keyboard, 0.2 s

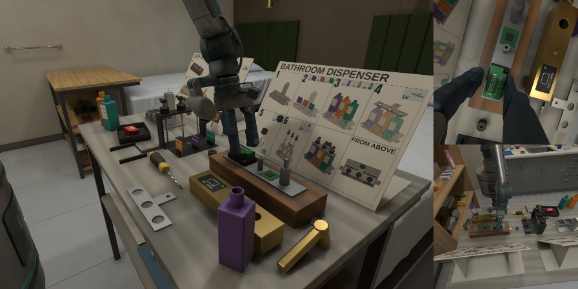R 46 271 585, 15 97 -21, -81 0 -58, 43. Camera 357, -1 40 92, 100 2 0

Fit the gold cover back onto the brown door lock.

> a2 r18 s4
